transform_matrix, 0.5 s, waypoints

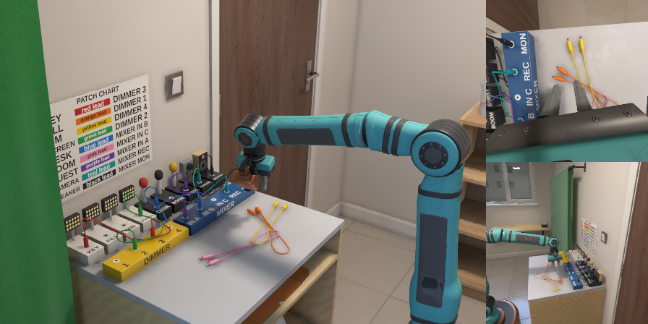R 644 182 117, 16 -25 -95, -84 -55 0, 26. Camera -710 1126 949, 76 -50 -41, -54 -84 2
matrix: 0.520 -0.838 0.164 0.644 -0.799 -0.545 -0.253 0.182 0.301 0.001 -0.953 0.117; gripper: 0.026

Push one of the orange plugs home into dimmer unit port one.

matrix: 0.852 -0.347 0.392 0.661 -0.317 -0.938 -0.142 0.186 0.417 -0.003 -0.909 0.095
